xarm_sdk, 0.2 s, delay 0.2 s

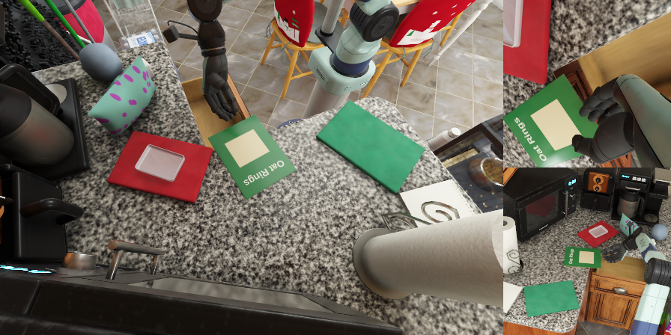R 216 -591 984, 91 23 -35, -23 -43 -87, 26, tips 15 27 125, 21 67 126, 4 68 125, -12 68 122, -28 70 109. Camera 567 -695 1457, -36 18 -92, 39 92 3
arm.set_servo_cartesian([215.8, -591.3, 983.9, -112.0, -19.4, -67.9])
arm.set_gripper_position(228)
arm.move_thumb(15.0, 26.6, 124.6)
arm.move_index(21.0, 67.0, 125.8)
arm.move_middle(4.1, 67.6, 125.3)
arm.move_ring(-12.5, 67.8, 121.6)
arm.move_little(-27.6, 70.1, 109.1)

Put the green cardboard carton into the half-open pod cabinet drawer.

arm.set_servo_cartesian([202.5, -594.6, 951.9, -103.8, -5.5, -82.1])
arm.move_thumb(15.1, 26.5, 124.6)
arm.move_index(21.0, 66.9, 125.8)
arm.move_middle(4.1, 67.8, 125.2)
arm.move_little(-27.6, 69.9, 109.1)
